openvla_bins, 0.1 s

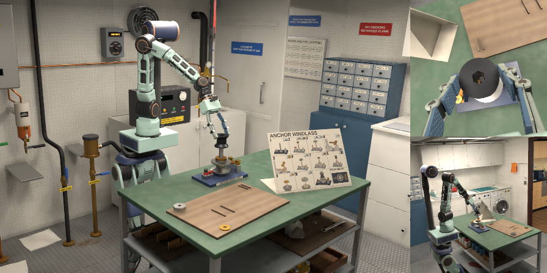R 80 -16 2015, 36 92 -18, -75 17 -64, 71. Base. Camera 1640, 3 -96 -28

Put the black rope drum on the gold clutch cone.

128 133 129 128 128 128 113 128 128 128
